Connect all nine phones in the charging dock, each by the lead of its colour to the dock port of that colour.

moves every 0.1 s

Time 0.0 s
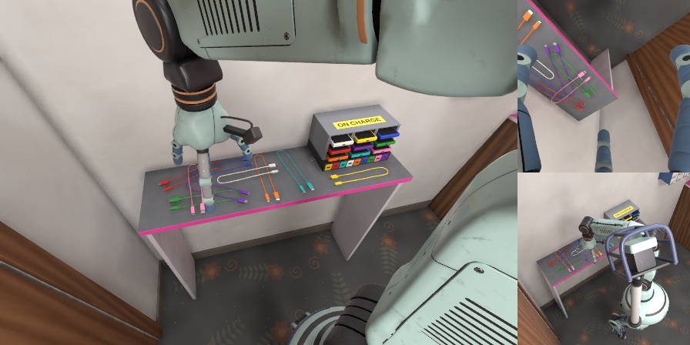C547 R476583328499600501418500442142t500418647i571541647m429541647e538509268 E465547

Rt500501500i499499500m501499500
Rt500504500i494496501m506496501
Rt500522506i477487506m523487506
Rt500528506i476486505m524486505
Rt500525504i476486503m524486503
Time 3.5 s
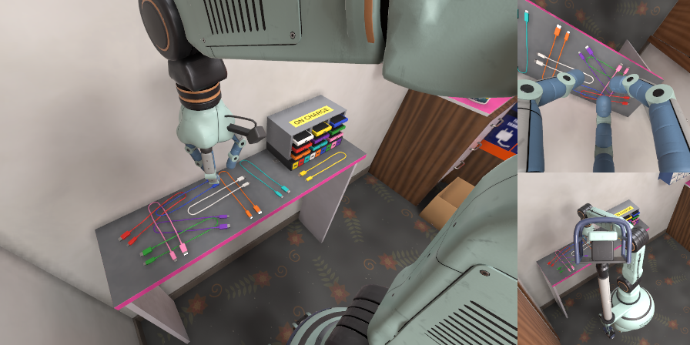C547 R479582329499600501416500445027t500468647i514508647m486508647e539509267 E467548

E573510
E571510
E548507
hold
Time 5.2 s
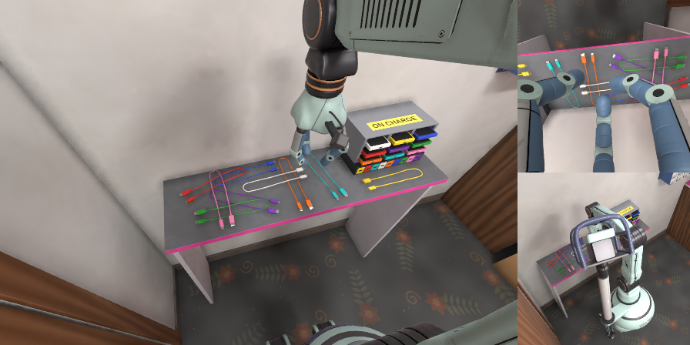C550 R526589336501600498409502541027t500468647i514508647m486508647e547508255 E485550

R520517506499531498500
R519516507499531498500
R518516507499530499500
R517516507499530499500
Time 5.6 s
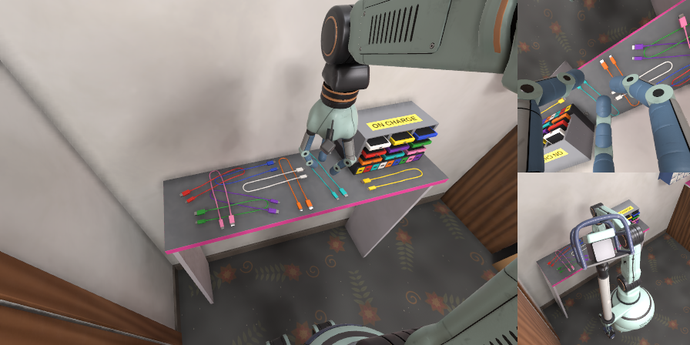C550 R534596339501600496437504577027t500468647i514508647m486508647e546509260 E485550

R517516506499531498500
R518516506500531497500
R518515506500530498500
R517514506500530498500
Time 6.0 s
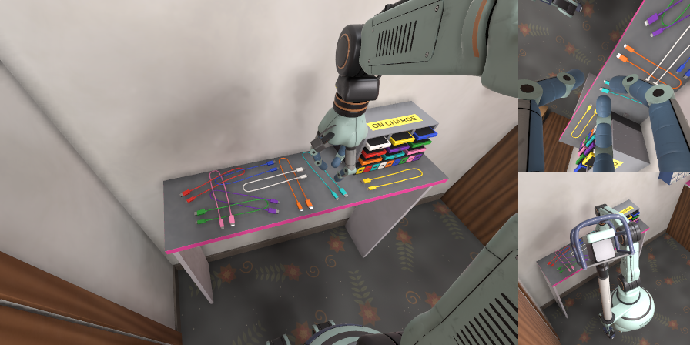C550 R542603342501600494479506598027t500468647i514508647m486508647e546510265 E485550

R516514506500531498500
R516515506500531498500
R516515506500530498500
R516515506500530498500
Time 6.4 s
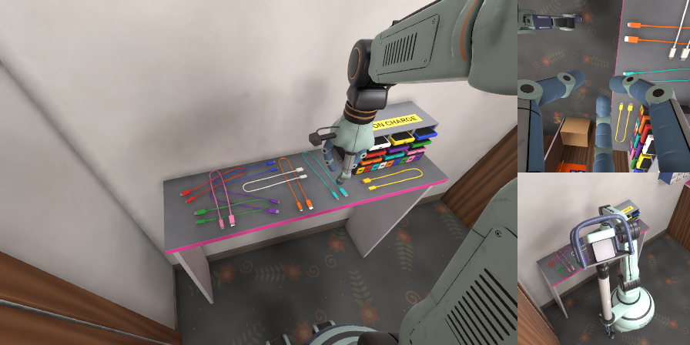C550 R549610345501600493526507596027t500468647i514508647m486508647e546511270 E485550

R517515506500531497500
R517514506500531497500
R516514506501531498500
R516514506501531498500
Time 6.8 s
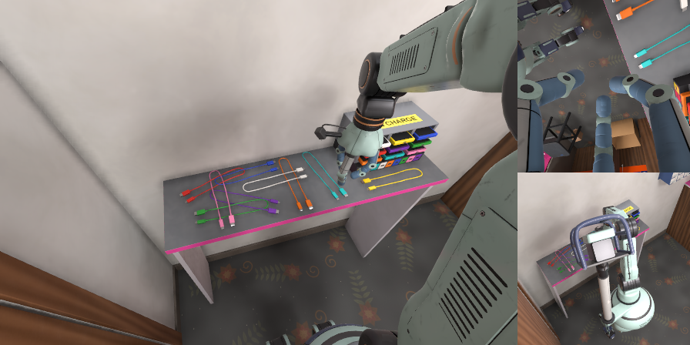C550 R556616347500600493567505574027t500468647i514508647m486508647e548513276 E485550

R517514506500531498500
R517515506500531498500
R516515506501530497500
R516515506501530497500
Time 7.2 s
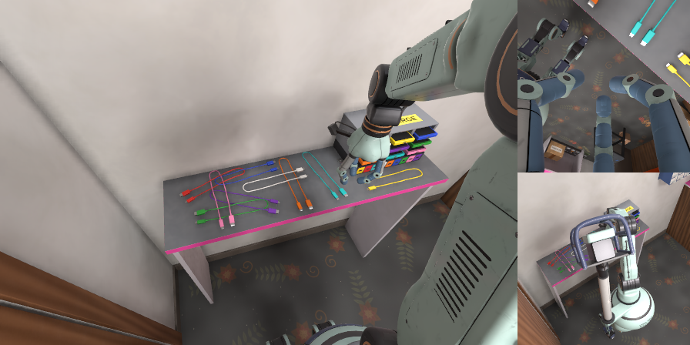C550 R563623350500600493593503536027t500468647i514508647m486508647e550515281 E485550

R516515506500531498500
R517515506500531498500
R517515506501531498500
R517515506501530498500
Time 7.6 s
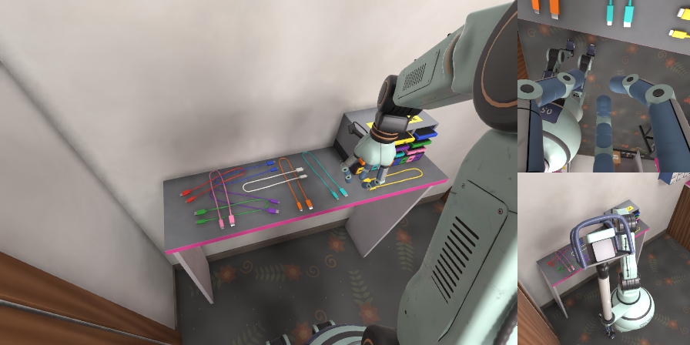C550 R571629353499600494599501489027t500468647i514508647m486508647e553517287 E485550

R517515506501530498500
R518516507501531497500
R518516507500530497500
R519516506500531498500
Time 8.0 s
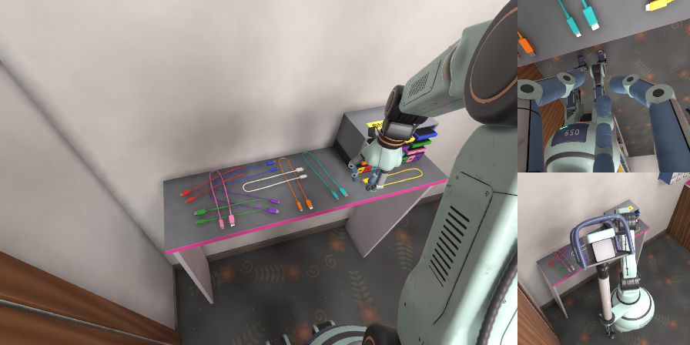C550 R579636356499600495584498445027t500468647i514508647m486508647e557521294 E485550

R519517507501531498500
R520518507501530498500
R520519507501530498500
R521519508502531498500
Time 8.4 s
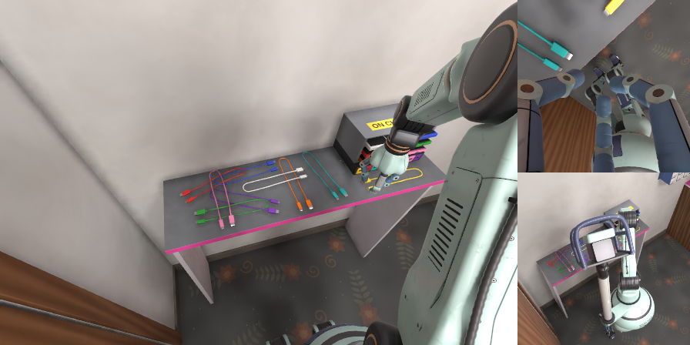C550 R588644359499600496550497413027t500468647i514508647m486508647e562526300 E485550

R521520508501531498500
R523521508501530498500
R523524508501530498500
R522527508501528499500
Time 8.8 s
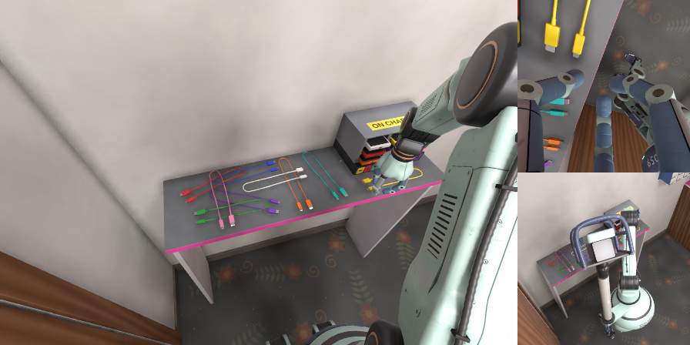C550 R598654363500600498505498400027t500468647i514508647m486508647e568532307 E485550

R515527505500519499500
R507523503499509499500
R502513501500504500500
hold
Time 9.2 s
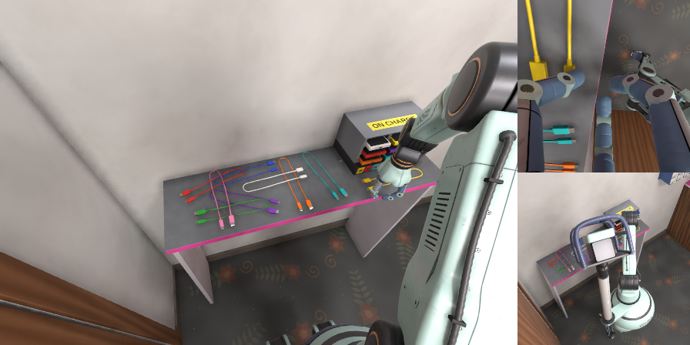C550 R601662364499600497491497400027t500468647i514508647m486508647e572539312 E485550

hold
hold
Rt500487500
Rt500467500
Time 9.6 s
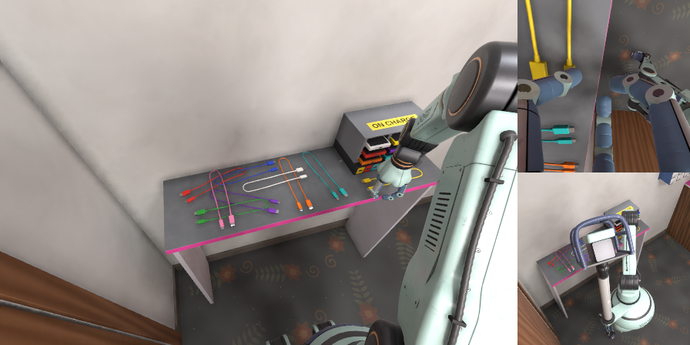C550 R601662364500600498491498400032t500460647i514508647m486508647e572539312 E485550

Rt500473501
Rt500482500
Rt500489500
Rt500490500
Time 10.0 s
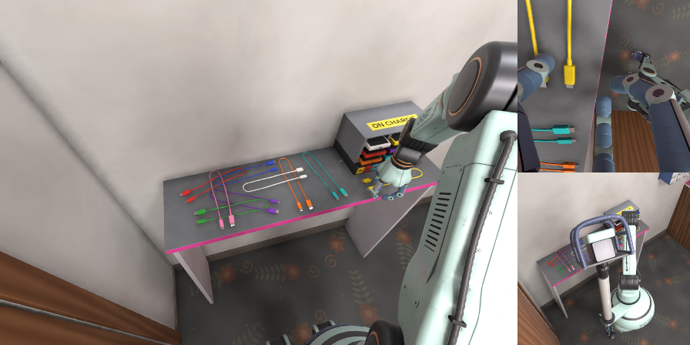C550 R601662364500600498491498400050t500433648i514508647m486508647e572539312 E485550

Rt500490500
Rt500491499
Rt500492499
hold
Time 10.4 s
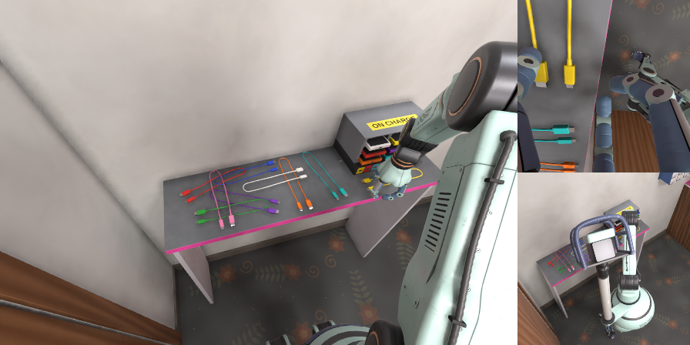C550 R601662364500600498491498400058t500421647i514508647m486508647e572539312 E485550

Rt500497499
hold
R500500501
R499501506
R498503510
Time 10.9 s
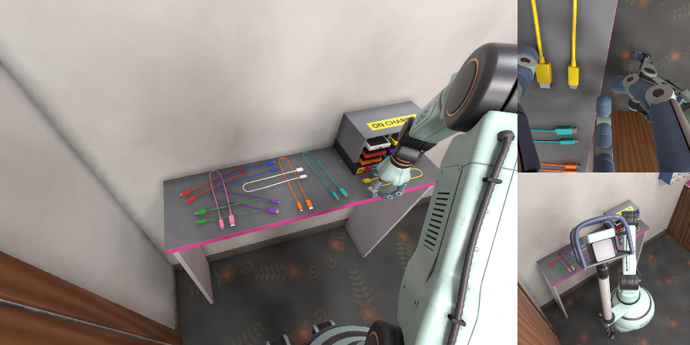C550 R601662366500600498491498400059t500419646i514508647m486508647e572539313 E485550

R498505508
R499506504
R500506501
R499504499
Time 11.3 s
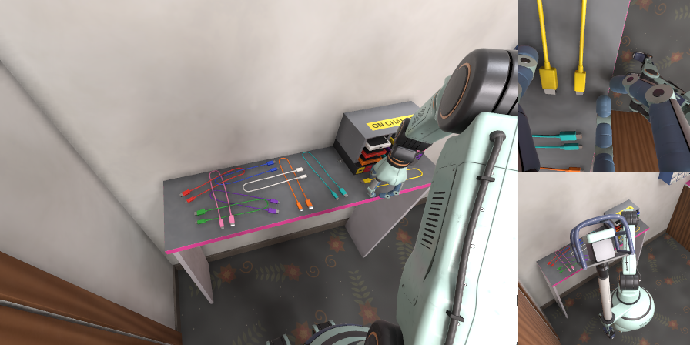C550 R600665368500600498491498400059t500419646i514508647m486508647e572542315 E485550

R496502496
R493501494
R492500493
R492500492t500499500
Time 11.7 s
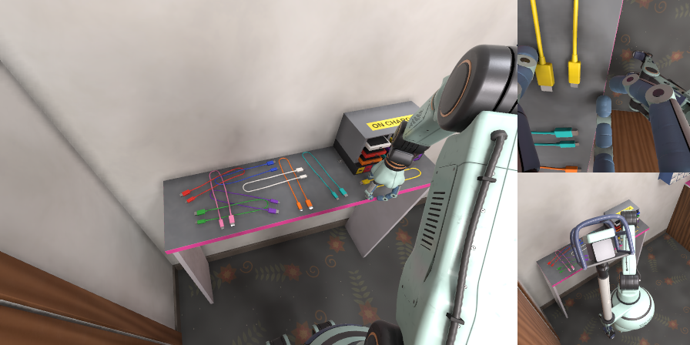C550 R597665365500600498491498400059t500419646i514508647m486508647e571540314 E485550

R492500492
R491500493t500500501
R491500493t500499500
R492500492
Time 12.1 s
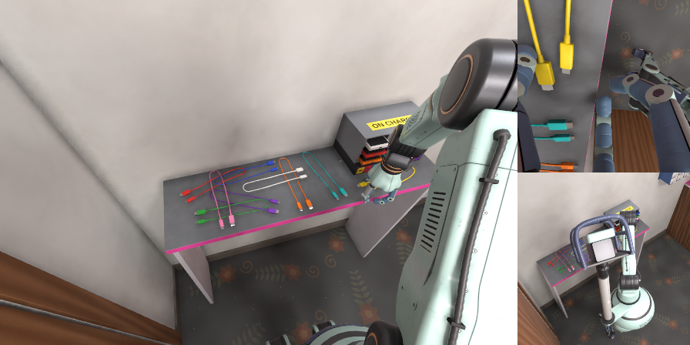C550 R594665362500600498491498400060t500417646i514508647m486508647e569538312 E485550

R492500492t500496498
R491500493t500499499
R491500493t500502500
R492500493t500504501
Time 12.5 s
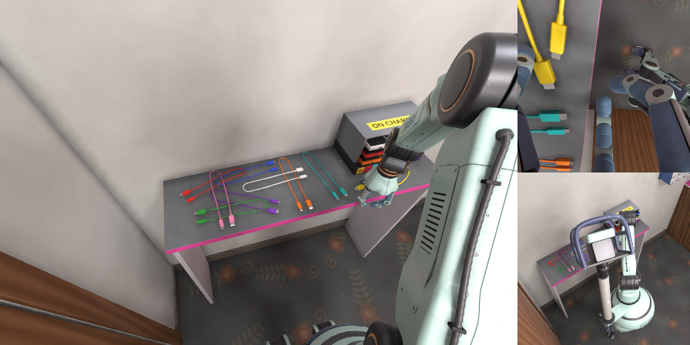C550 R590665359500600498491498400060t500417645i514508647m486508647e567536311 E485550

R492500492
R492499493t500501501
R496496496
R500492500
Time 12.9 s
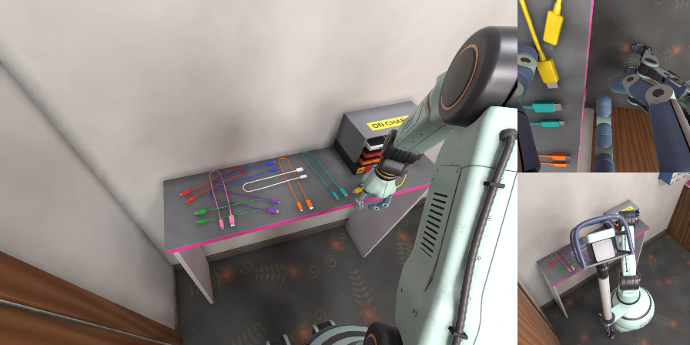C550 R588664356500600498491498400059t500419646i514508647m486508647e566534309 E485550

R501487501
R500485501
R500490500
hold
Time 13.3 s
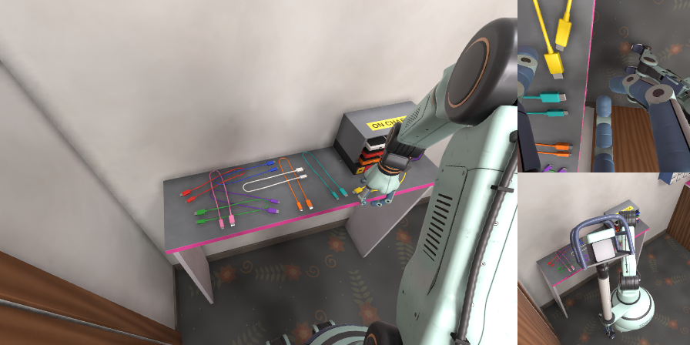C550 R588659357500600498491498400059t500419647i514508647m486508647e565531307 E485550

hold
hold
Rt500514501
Rt500531505
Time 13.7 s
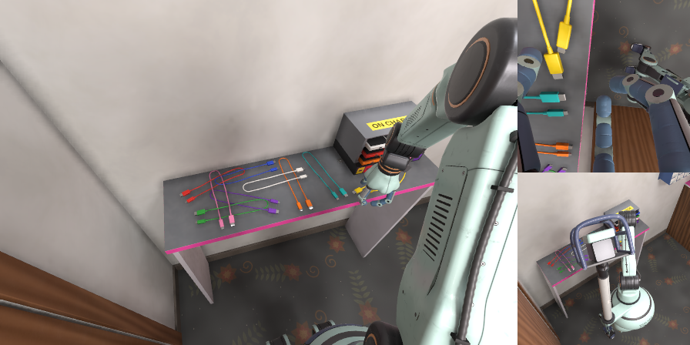C550 R588659356499600498491498400053t500428648i514508647m486508647e565531307 E485550

Rt500535503
Rt500532499
Rt500521496
hold
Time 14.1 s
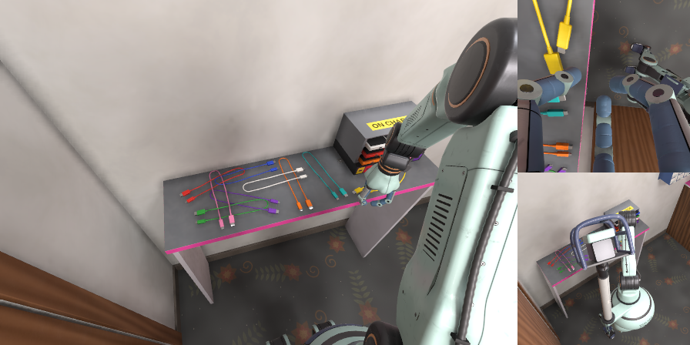C550 R588659356499600498491498400028t500466648i514508647m486508647e565531307 E485550

hold
hold
hold
R511503521
R520507538
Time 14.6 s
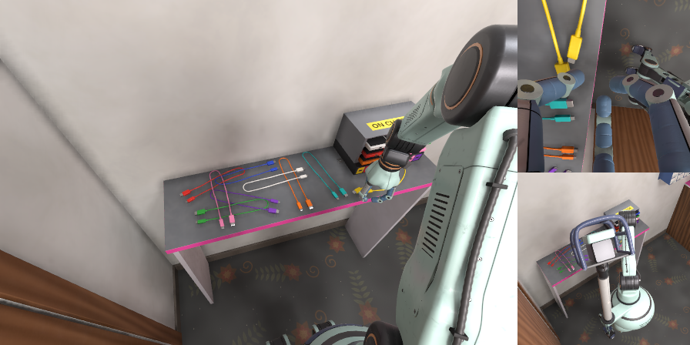C550 R591660363499600498491498400027t500468647i514508647m486508647e566533309 E485550

R516511528
R506511509
R500508499
R499505498
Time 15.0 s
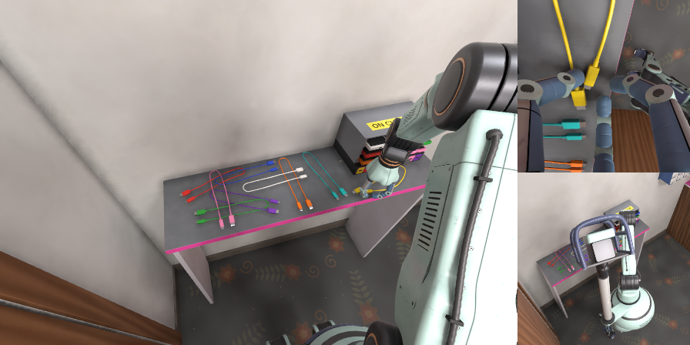C550 R593664367499600498491497400027t500468647i514508647m486508647e569540314 E485550

R500504498
R501503497
R501501496
R501500495
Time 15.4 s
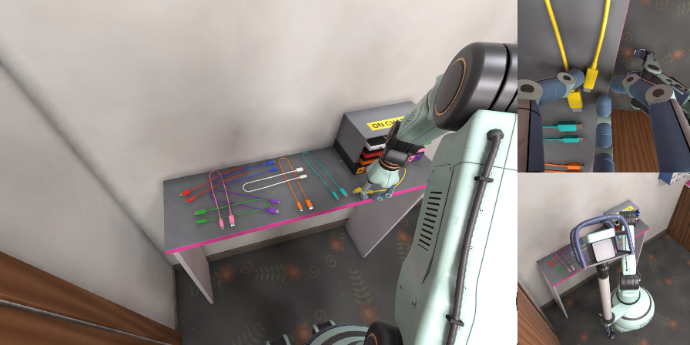C550 R594665366499600498491498400027t500468647i514508647m486508647e569539314 E485550

R502500495
R502499495
R500496498
R499493501
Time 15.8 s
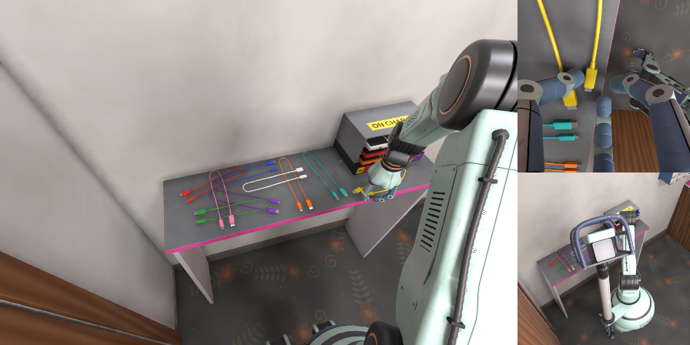C550 R594664364500600498491498400027t500468647i514508647m486508647e569538313 E485550

R498488502
R497486501
R498490500
hold
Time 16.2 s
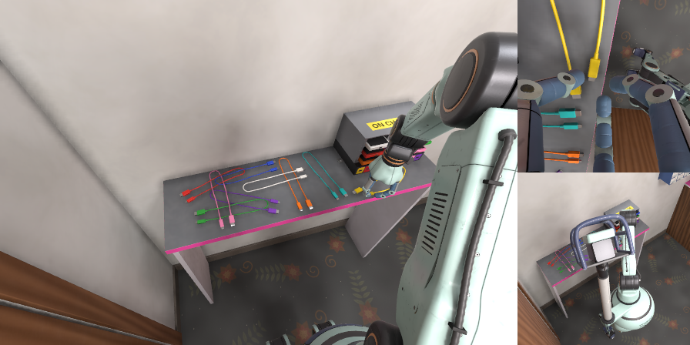C550 R593659364500600498491498400027t500468647i514508647m486508647e568536311 E485550

hold
hold
R500490501500495500500
R500481501500490500500
R499479501500481499500
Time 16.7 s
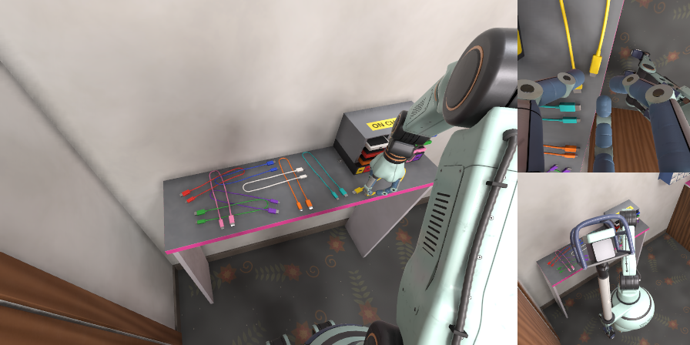C550 R593655365500600498499498400027t500468647i514508647m486508647e567534309 E485550

R499482502500473499500
R498485503500469500500
R498487504501468500500
R498488505501468500500
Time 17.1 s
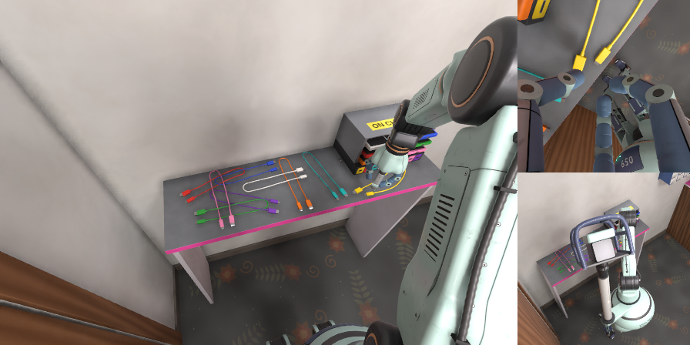C550 R593648366502600499542498409027t500468647i514508647m486508647e565531305 E485550

R498490505501469500500
R497494507501469500500
R496499509501469500500
R496504509501469500500
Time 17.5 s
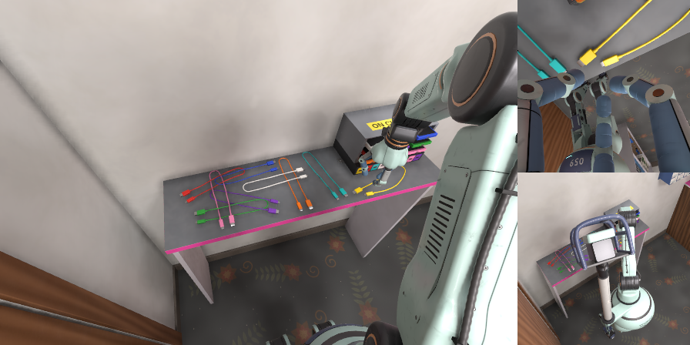C550 R591645369503600501579499439027t500468647i514508647m486508647e564530305 E485550

R496507507501468500500
R497509506501468500500
R498510505501468501500
R498512504501468501500
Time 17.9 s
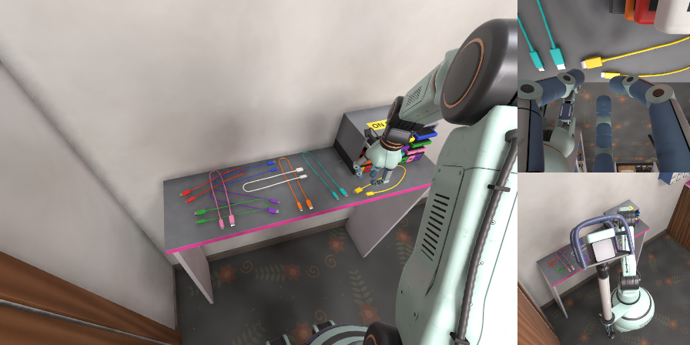C550 R590649372501600503598499483027t500468647i514508647m486508647e564532307 E485550

R499513503501468501500
R499513503501469501500
R499514502501470501500
R499517502501473500500
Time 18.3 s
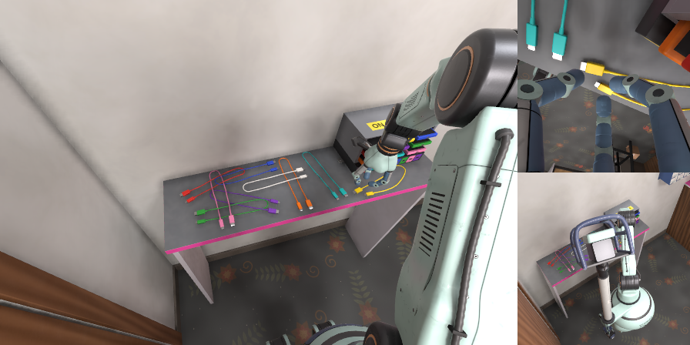C550 R589655373499600504595500530027t500468647i514508647m486508647e566535311 E485550

R499517502501479500500
R499511501500488501500
hold
R500500499500500500500
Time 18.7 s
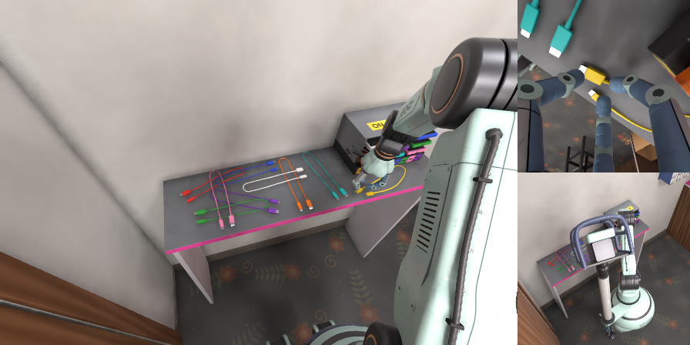C550 R589660374497600504587500548027t500468647i514508647m486508647e567538313 E485550

hold
R500500500
hold
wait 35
R500505500
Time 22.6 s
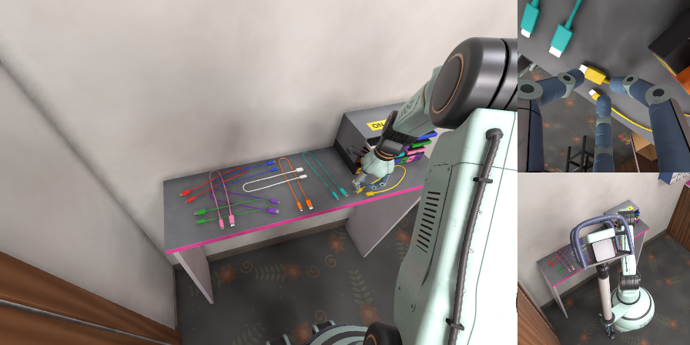C550 R589660374497600505588500548027t500468647i514508647m486508647e567538313 E485550

R500510500500501500500
R499511501
R499508501
R500505500
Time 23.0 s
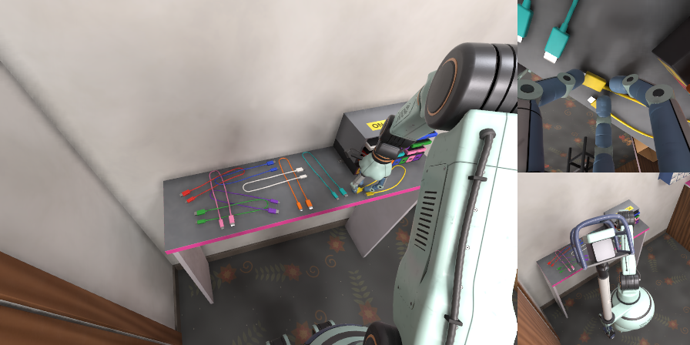C550 R589664374497600504588500547027t500468647i514508647m486508647e567540315 E485550

R500503499
R500503500
hold
Rt500501499
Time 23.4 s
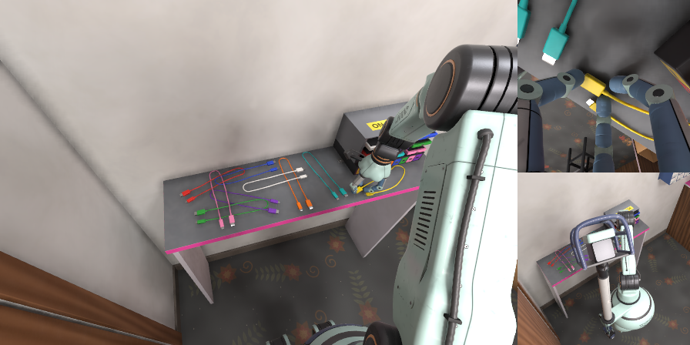C550 R589665374497600504588500547027t500468647i514508647m486508647e567541315 E485550

R501501500
hold
Rt500501500
Rt500501500
R500501500t500501501
hold
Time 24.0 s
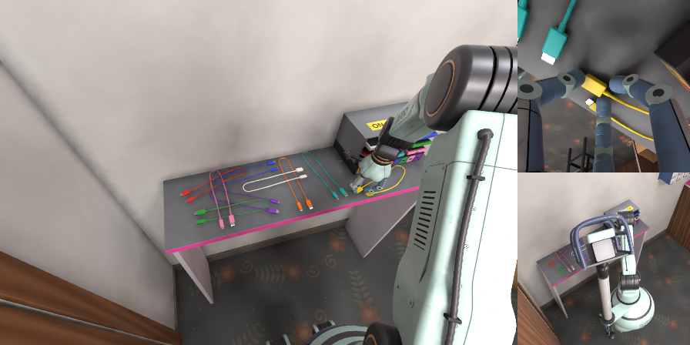C550 R589665374497600504588500547026t500469647i514508647m486508647e568541315 E485550

Rt500501501
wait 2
Rt500499500i495497500m505497500
R500502500t500499499i489493496m511493496
Rt500498499m512493496
Rt500499499i488493494m517490491
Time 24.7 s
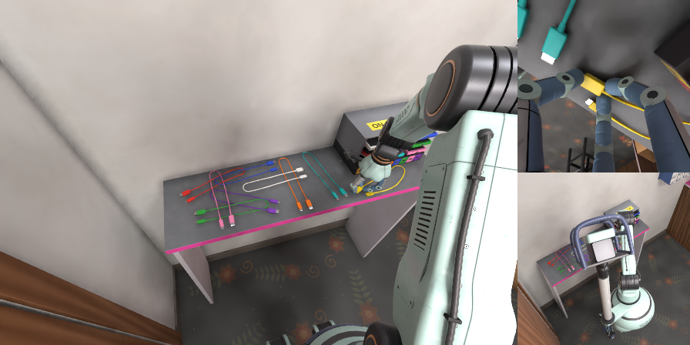C550 R589665374497600505588500547019t500467646i508505646m492505646e567541315 E485550

Rt500501499i484491491m517490490
Rt500504499i482491489m518489487
Rt500508500i481492488m519489485
Rt500513499i479493486m520491485
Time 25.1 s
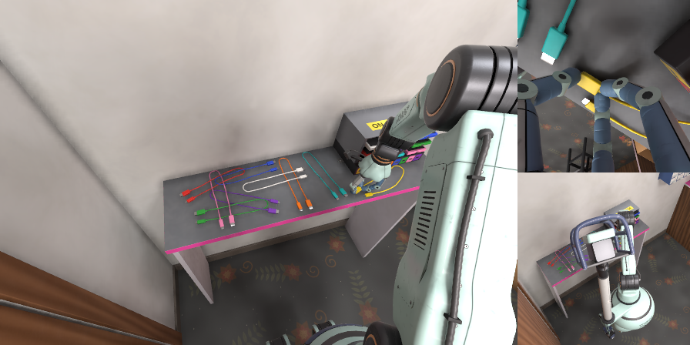C550 R589665374497600505588500547015t500464647i505500644m495501644e567541315 E485550

Rt500517498i490498494m519493485
Rt500521496i494500497m509498494
Rt500522494i496500498m505499497
Rt500522492i495498497
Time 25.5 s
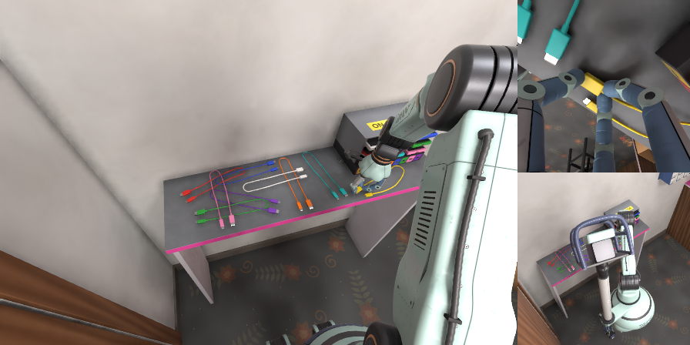C550 R589665374497600504588501547015t500469648i506505645m495505645e568541315 E485550

Rt500519492i492494495m508492494
R501501500t500514493i489489492m511487491
R500500500t500504496i489487491m510485490
R499498499t500497498i490485490m509484490
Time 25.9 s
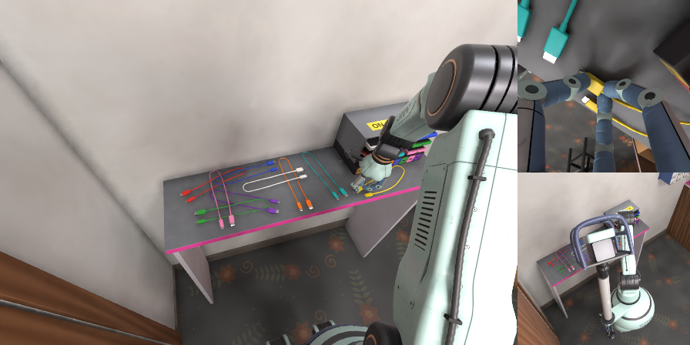C550 R589664374497600504588501547010t500474645i505503644m494503644e567540315 E485550

R498496499t500494499i489487489m510485489
Rt500494501i487491490m512490490
hold
Rt500503503i497509502m504508502
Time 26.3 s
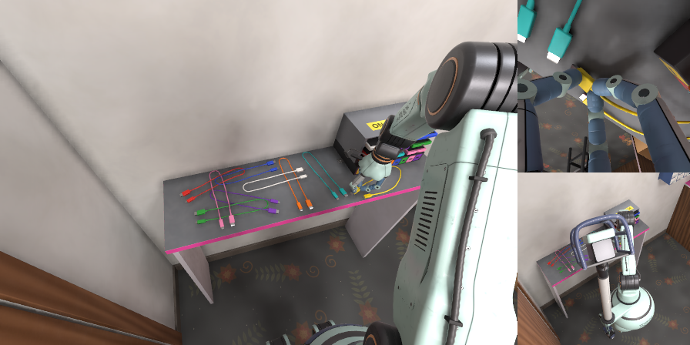C550 R588663373497600504588500547020t500465645i505492641m494492641e567540314 E485550

Rt500508503m504509502
Rt500509503
Rt500508501i494506499m507507499
R500500500t500504499i491506497m510505496
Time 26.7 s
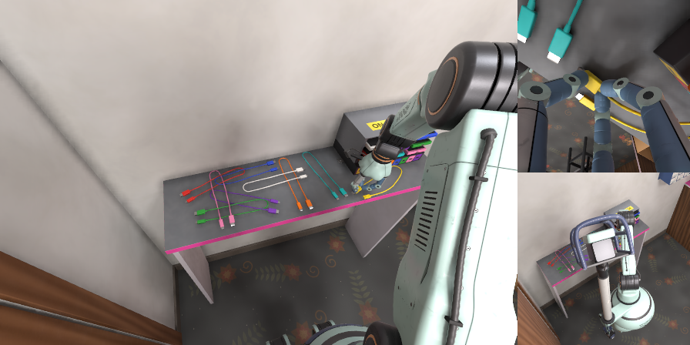C550 R588663373497600504588500547010t500473649i506502645m494503645e567539314 E485550

Rt500498497i489504495m513503494
Rt500491497i492499496m510499495
Rt500490497i495496497m505496497
Rt500495499i496496497m504495497
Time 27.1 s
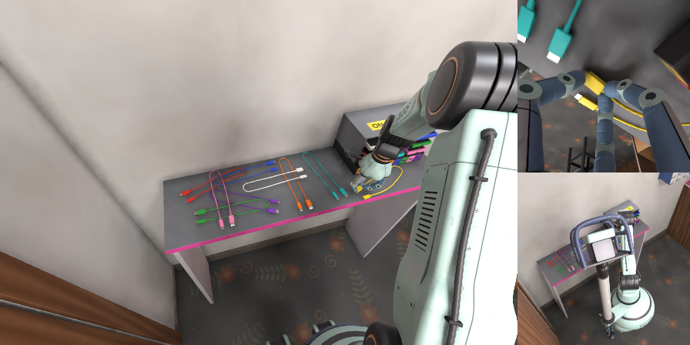C550 R588663373497600505588500547016t500467645i506505645m495505645e567539314 E485550

R500500501t500500501i495496497m505495496
Ri492495495m508494495
Ri489495494m510494493
Ri487496492m513494491
